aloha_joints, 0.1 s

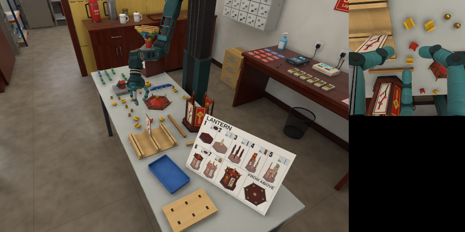R joints -35 26 80 15 -71 158, 478 309 214, -3 -1 -100, -56 -83 2, 46, tips 0 -32 152, 27 15 152, -27 16 152. Torso joints 842. Base. Camera 779 1276 896, -38 -68 -62, -88 47 2
[-0.604, 0.461, 1.397, 0.262, -1.232, 2.766, 0.31, 0.000, -0.032, 0.152, 0.027, 0.015, 0.152, -0.027, 0.016, 0.152, 0.842, 0.000, 0.000, 0.000]

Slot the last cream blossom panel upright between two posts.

[-0.714, 0.561, 1.198, 0.219, -1.102, 2.811, 0.32, 0.000, -0.032, 0.152, 0.026, 0.015, 0.152, -0.028, 0.016, 0.152, 0.842, 0.000, 0.000, 0.000]
